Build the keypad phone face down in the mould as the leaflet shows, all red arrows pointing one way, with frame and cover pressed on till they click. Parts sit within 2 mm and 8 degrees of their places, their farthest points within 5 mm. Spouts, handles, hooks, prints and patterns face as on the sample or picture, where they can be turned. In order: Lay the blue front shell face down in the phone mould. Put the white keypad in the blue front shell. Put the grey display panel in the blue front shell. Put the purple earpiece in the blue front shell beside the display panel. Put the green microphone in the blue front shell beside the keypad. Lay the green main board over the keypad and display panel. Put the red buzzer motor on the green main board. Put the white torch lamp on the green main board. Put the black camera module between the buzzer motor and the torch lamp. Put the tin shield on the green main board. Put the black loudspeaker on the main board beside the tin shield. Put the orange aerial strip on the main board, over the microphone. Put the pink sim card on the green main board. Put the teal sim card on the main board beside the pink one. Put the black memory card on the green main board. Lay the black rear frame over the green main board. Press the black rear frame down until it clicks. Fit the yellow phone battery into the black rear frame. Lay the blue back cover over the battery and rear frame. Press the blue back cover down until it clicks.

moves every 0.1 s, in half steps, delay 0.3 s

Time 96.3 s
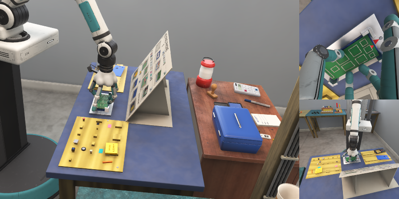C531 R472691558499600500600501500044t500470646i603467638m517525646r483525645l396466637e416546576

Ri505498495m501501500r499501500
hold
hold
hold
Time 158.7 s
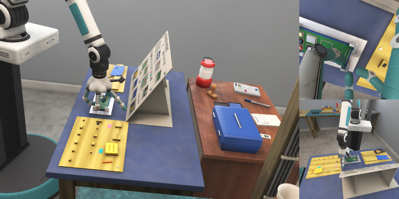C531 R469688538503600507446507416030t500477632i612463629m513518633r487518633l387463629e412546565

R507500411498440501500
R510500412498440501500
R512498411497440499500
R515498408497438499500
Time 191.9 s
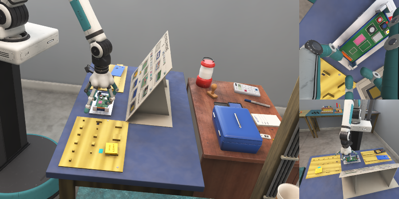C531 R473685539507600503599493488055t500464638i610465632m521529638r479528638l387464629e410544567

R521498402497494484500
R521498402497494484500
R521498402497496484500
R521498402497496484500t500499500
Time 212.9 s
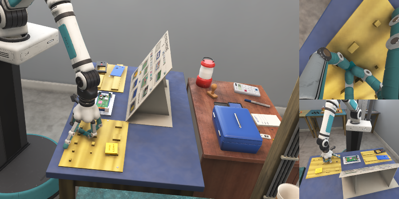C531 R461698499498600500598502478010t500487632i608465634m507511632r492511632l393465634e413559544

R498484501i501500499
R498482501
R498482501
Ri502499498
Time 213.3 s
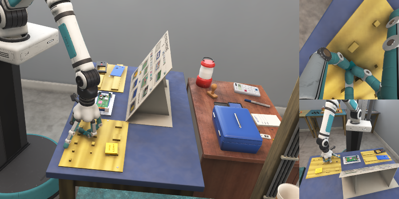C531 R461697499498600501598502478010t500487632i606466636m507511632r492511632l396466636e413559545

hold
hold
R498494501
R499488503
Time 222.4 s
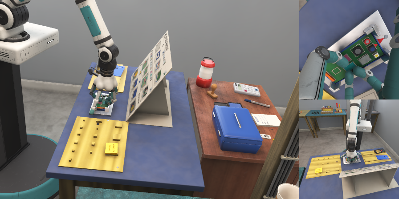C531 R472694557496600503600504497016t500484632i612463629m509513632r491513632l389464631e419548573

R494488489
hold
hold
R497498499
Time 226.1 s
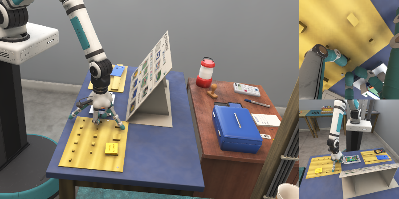C531 R472697523501600505516495599023t500480632i612463629m511516632r489516632l389464631e418556555

R483500500t500500501
R479498501t500499502
R477498501
R477500501
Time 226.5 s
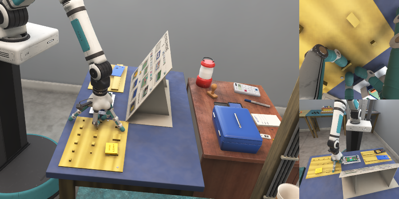C531 R471698523501600505516495599023t500481631i612463629m511516632r489516632l389464631e418556555

R479500501
R479500501
R481500500t500498502
R487500500
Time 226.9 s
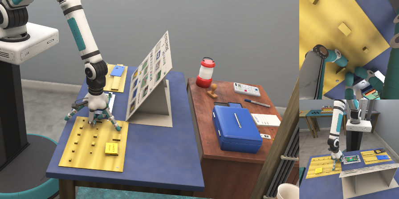C531 R466698523501600505516495599023t500481632i612463629m511516632r489516632l389464631e415554554

hold
R498496501
R500490500
R506484498
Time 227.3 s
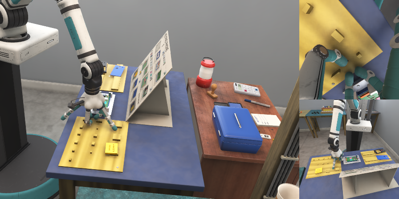C531 R464698523501600505516495599023t500481632i612463629m511516632r489516632l389464631e414553554

R511480496t500500499
R509484497t500501499
Rt500501499
hold
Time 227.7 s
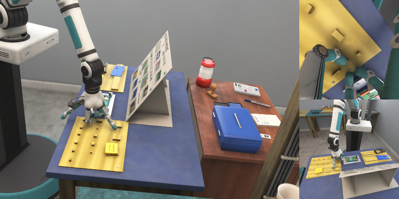C531 R464696522501600505516495599024t500479634i612463629m511516632r489516632l389464631e414552555

hold
R492494490
R485488482499498498500
R486490484494488500500
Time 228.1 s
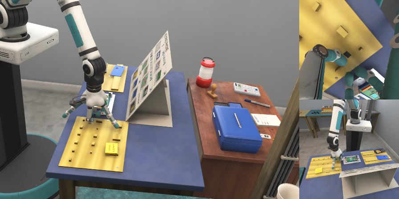C531 R465694522501600505516495599023t500480633i612463629m511516632r489516632l389464631e414552555

R490496491490480501500t500502500m499499501r500499501
R494498496490480501500t500502498m499499499r501499499l499500499
R497498497492486501500t500506496i496501503m497496497r503496497l501500501
R497498499494492500500t500501500i501500500m500499500r501499500l498499498
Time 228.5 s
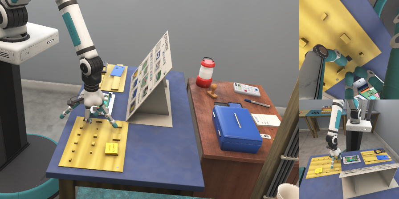C531 R463693519500600502508498600023t500480633i612463629m511516632r489516632l389464631e412550555

Rr500500501l497499497
hold
Rt500499501l499500499
R498500501l499500499
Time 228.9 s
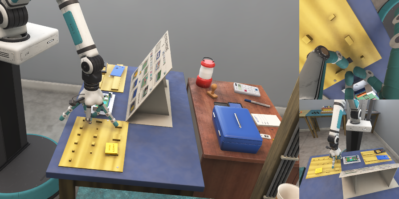C531 R463693518500600497501503600017t500484631i611464630m510514631r490514631l389464631e412550556

R498512501
R497522499l498499498
R497526499
R498522501
R498512501l499500499
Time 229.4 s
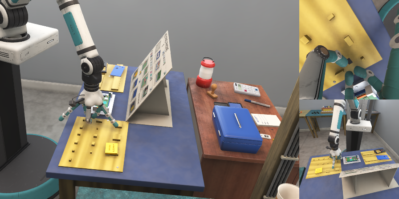C531 R463695519500600497501503600019t500482633i613463629m510514632r490514632l389464631e412550556

hold
Rm500501501r499501501
hold
Rt500501500m499500501r500500501
Rt500505500m497497501r502497501
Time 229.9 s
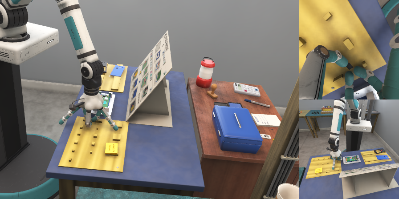C531 R463698518500600497501503600019t500482632i613463629m510514632r490514632l388464630e414553555

hold
Rt500505500m497497501r502497501
Rt500505500m497497500r502496500
Rt500501499m500499500r500499500
Rt500502497i496501504m499498498r501498498l501500500
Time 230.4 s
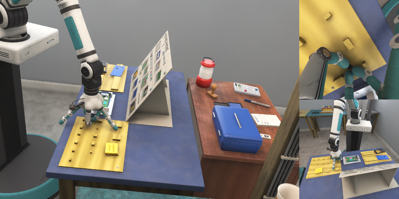C531 R463698519500600497501503600011t500487633i613463629m508511632r492512632l389464631e414553555

Ri494502505l503501502
Ri494502505l503501503
Ri495502504m499499499r501499499l501501501
Ri494502505l501500501
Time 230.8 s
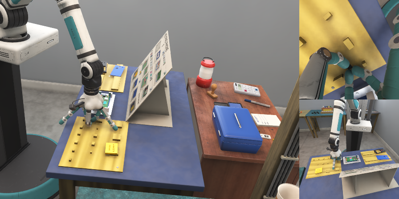C531 R463698519500600497501503600011t500487632i610464632m508511632r492511632l392465634e414553555

hold
hold
Rr501498499l502501502
R496500501t500503498l503501502
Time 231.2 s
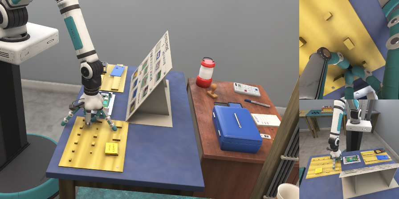C531 R463698518500600497501503600011t500487632i603467637m508511632r492512632l393465634e414553555

Rl504501503
Rm499498499
Ri499500501l505502504
hold
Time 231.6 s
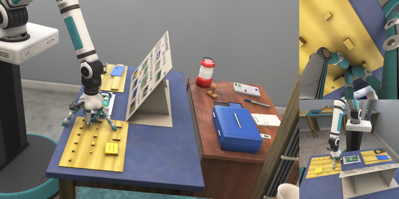C531 R463698518500600497501503600011t500487632i602467638m508511632r492512632l393465635e414553555

R498500501
R498496501t500502499i502499498l504501503
R496492501m499499499l503501502
R496488499i503499497r501499499l502500501
R497484499i505499496
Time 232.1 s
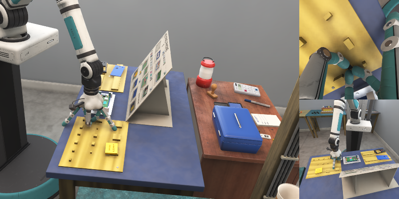C531 R463698518501600497501503600011t500487632i602467639m508511632r492512632l394466636e414553555

R500482500l502500501
R498482501i506498495
Rl501501500
hold
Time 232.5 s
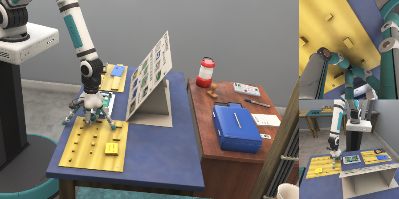C531 R463696518500600497501503600011t500487632i601467639m508511632r492512632l397466637e413551556

Rl499500499
R500498500
hold
R498494501
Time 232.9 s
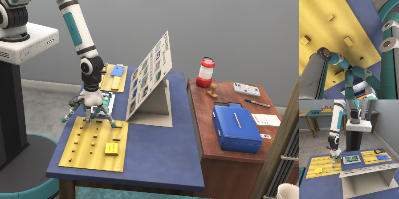C531 R463694518500600497501503600011t500487632i602467639m508511632r492512632l399467638e412550556

R498488501
R501480508
R503474522
R511480551502500499500
R518488576501500497500i506498495l499500500
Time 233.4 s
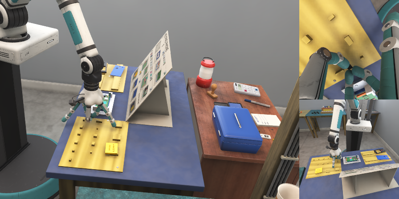C531 R463692519500600497501503600011t500487632i602467639m508511632r492512632l398467637e412550556

R521496590
R521498592501500497500t500501499
R520504582
R515508567501500497500
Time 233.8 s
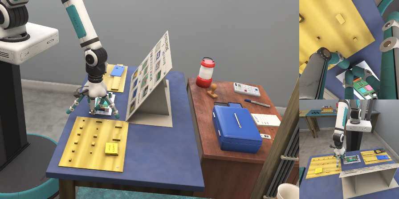C531 R467689533501600497501503600011t500487632i603467638m508511632r492512632l397467637e412546565

R509514544
R504516524
R501512510
hold
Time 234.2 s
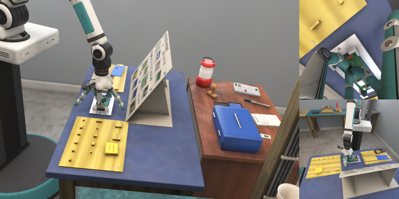C531 R470691548502600497501503600011t500487632i604466637m508511632r492512632l397467637e414545571

hold
hold
hold
R496504499497500499500
R495508498497502497500
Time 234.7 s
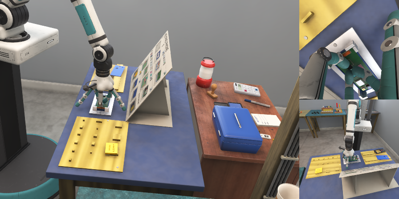C531 R471693550502600498501502600011t500487632i604466637m508511632r492512632l397467637e415546571

R496506499497502499500
hold
hold
Ri503499498m499499500
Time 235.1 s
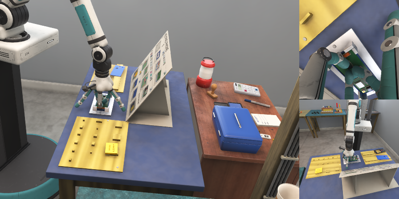C531 R470694549503600496502504600011t500487632i604466637m508511632r492512632l397467637e416546572

Rt500501500i501500499m500499500r500499500
Rt500499500i499500500m500501500r500501500
Ri499500501m501501500r499501500
Rt500498500
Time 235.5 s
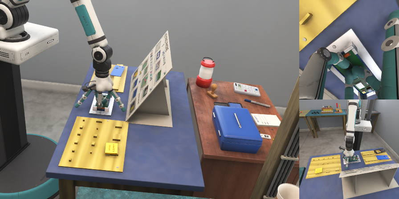C531 R470694549503600496502504600011t500487632i605466636m508511632r492512632l397467637e416546572

Rt500497500i504499497m502502500r498502500l495498496
Ri506498495r499501500l493498494
Ri507498494l493497494
Rl495498495
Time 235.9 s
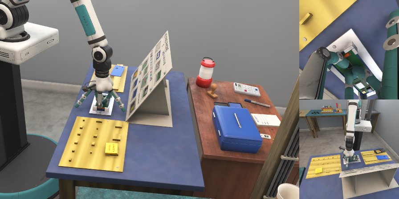C531 R470694549503600496502504600014t500485633i605466636m509512632r491513632l396466637e416546572

Ri503499497l496499497
hold
hold
R497482499i503499497
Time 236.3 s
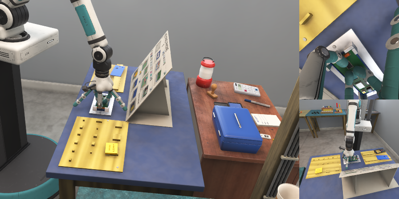C531 R470694549503600496502504600017t500483633i611464631m510513632r490513632l389464631e416546572

R497466503500502500500i503499497
R495456523500506500500
R491456548500512500500t500498500m501502500r499502500
R491464571500520500500t500494500m503505500r497505500
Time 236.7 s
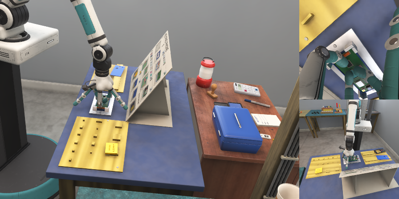C531 R471692549503600496502504600017t500483632i611464631m510513632r490513632l387464629e415546572

R489478584503526501500t500491500m505507500r495507500
R486490589503532501500t500490500m506508500r493509500
R487494591502536499500t500490501m507509501r493509501
R487498591502540499500t500489505m507510506r493509506
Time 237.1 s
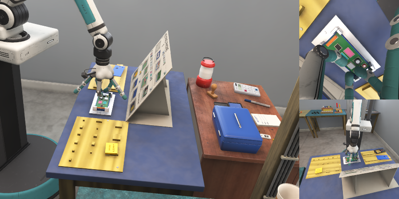C531 R469683564502600496517504599027t500478633i611464631m513517632r488517632l387464629e408539581

R486498589503542501500t500490508m507510509r493509509
R486498589503544501500t500489512m507509512r495507510
R486498589504546501500t500489509m507509509r493509509
R486500589504546501500t500491505m505507505r494508506
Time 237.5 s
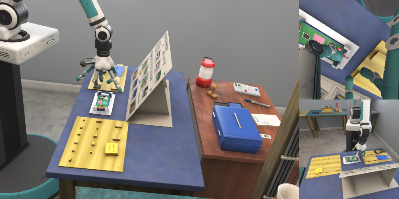C531 R467683581501600496541503591051t500466636i611464631m520527636r480527636l387464629e407538587

R486498589504546499500
R486498589502546499500
R486498589502546499500
R487498591504546499500
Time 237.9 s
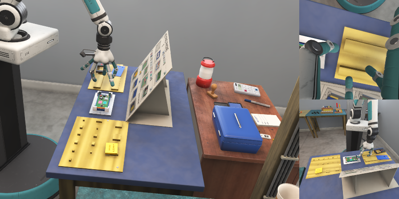C531 R464683603500600497572502570078t500453647i611464631m528538646r472538647l387464629e406537598

R486498589504544499500
R486498589504540501500
R486498589503538501500
R488500587502532499500
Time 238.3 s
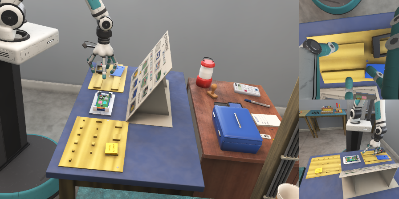C531 R462683623500600498591501542080t500452647i611464631m528539647r472539647l387464629e405538606

R488502582502528499500
R490508569502522499500
R491514554502516499500
R494520532502508499500
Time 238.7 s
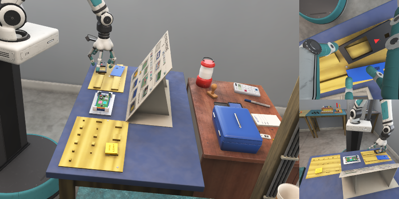C531 R460683640500600499598500521080t500452647i611464631m528539647r472539647l387464629e405539612

R497520516
R498512505502502499500
hold
hold
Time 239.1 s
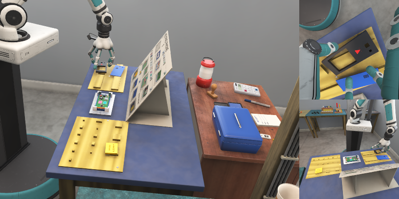C531 R458687651500600499599500510080t500452647i611464631m528539647r472539647l387464629e407543619

hold
hold
hold
R501510497500498500500
R501522497
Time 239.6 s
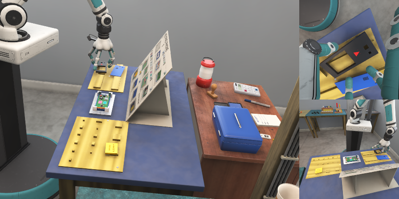C531 R458688651500600500600500510080t500452647i611464631m528539647r472539647l387464629e407543620

R501526497500498500500
R501522497
hold
R497502499
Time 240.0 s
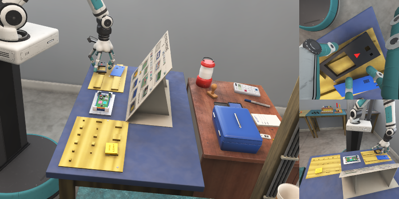C531 R459692651500600500599500511080t500452647i611464631m528539647r472539647l387464629e410545621

R497498499
Rt500503500i501500499m498497500r502497500
Rt500507496m496494496r504494496
Rt500510492m494492492r506492492
Rt500507496i502499498m498497499r502497499
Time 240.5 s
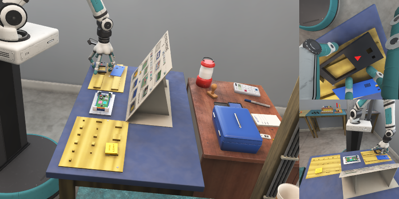C531 R459694650500600500599500511080t500452647i611464631m528539647r472539647l387464629e411546621

Rt500504499i501499499m498497499r503497499l502500501
Rt500505501i497501502m497496500r503496500l505501505
Ri494502505r504495498l506502505
Rt500505498i494502505m497495498r503495497l506502505
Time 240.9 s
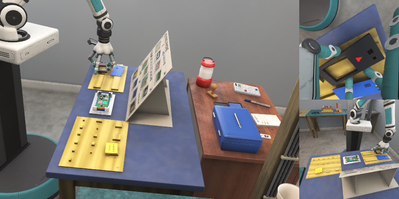C531 R459694650500600500599500511064t500460641i610464632m523532642r476533642l387464629e411546621

Ri494502505l506502505
Ri494502505m498496498r502496498l506502505
Rt500506498i494502504l506502504
R499488496l506502504
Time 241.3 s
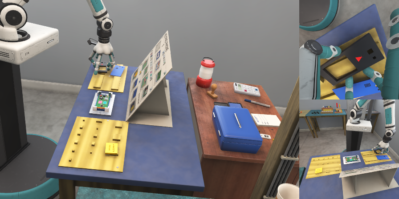C531 R459694650500600500599500511061t500461643i606466635m523531642r478532642l393465634e411546621

R499470492
R502460470i496501502l505502503
R507464434i495502503r501496499
R510474408500502500500
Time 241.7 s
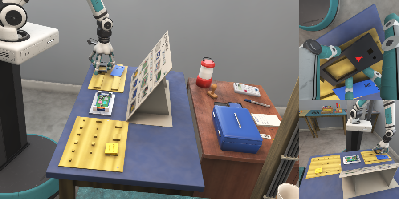C531 R459692650500600500599500511061t500461642i598468641m522531642r478531642l401468640e409544620

R513486396500504500500i496501502l504501502
R516496393500504500500
R515500391500504500500
R513498392498506501500i498501501l502501501
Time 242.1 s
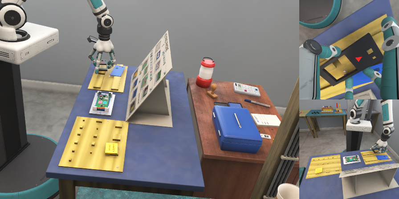C531 R461686638500600500599500510061t500461642i594469643m522531642r477531642l405469643e407540613

R513498392498506501500
R513498392498506501500
R515498391500506500500i498501501l502500501
R515498391500506500500
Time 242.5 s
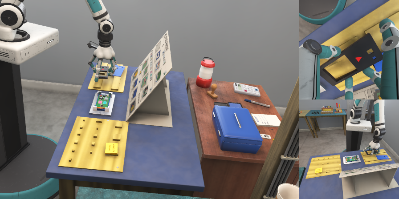C531 R464686612499600501600501506061t500461642i591470644m522531642r477531642l409470644e409539599

R513500392498504501500
R513498392498504501500
R514498394498504501500
R512500401498504501500
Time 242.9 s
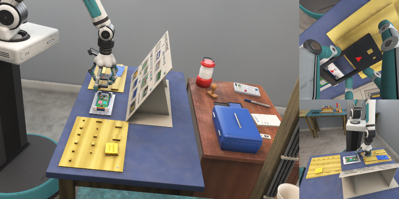C531 R468686589499600501600501502061t500461642i590471645m522531642r477531642l410471645e411540589

R510500412
R508502432499502498500
R504510456
R502512476
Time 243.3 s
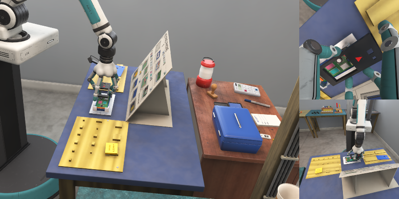C531 R471686569498600501600502500061t500461642i589471645m522531642r477531642l411471645e412542581

hold
hold
hold
hold
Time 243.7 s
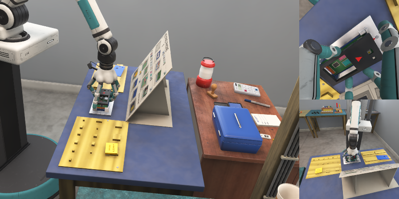C531 R472688558499600501600501499061t500461642i589471645m522531642r477531642l411471645e414544576

R497502499498502501500
R496506499
R496510501
R498514501
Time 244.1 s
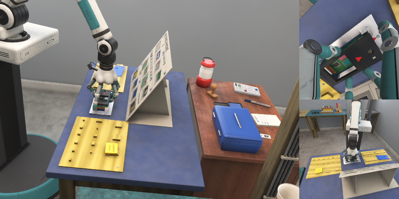C531 R472688558499600501600501499061t500461642i589471645m522531642r477531642l411471645e414544576

R497516499
R497516499t500506497m499496499r501496499
R497510499
hold
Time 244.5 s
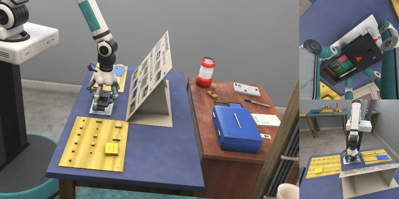C531 R472691558498600500600502498061t500461642i589471645m522531642r477531642l411471645e416546575

hold
Rt500505498m499497499r501497499
Rt500502500m500499500r500499500
Rt500500501m500500501r500500501
